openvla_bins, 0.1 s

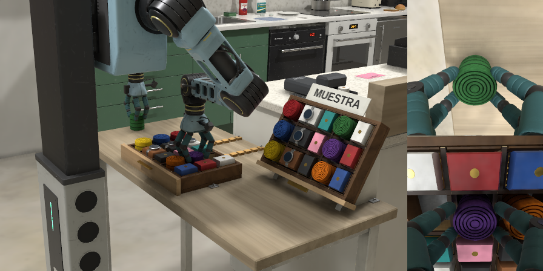R -29 59 1691, -1 95 32, -83 17 -53, 46, tips 19 -31 130, 19 31 130, -19 31 131, -19 -31 131. L -258 -79 2134, -1 95 32, 56 27 -79, 36, tips 19 26 130, 19 -27 130, -19 -27 131, -19 26 131. Base. Camera 662, 1 -95 -32

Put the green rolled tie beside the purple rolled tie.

129 117 123 128 128 128 108 128 128 128 128 128 128 128 128 128 128 128 128 130 118 122 128 128 128 49 128 129 129 128 126 129 128 126 129 128 130 129 128 128 128
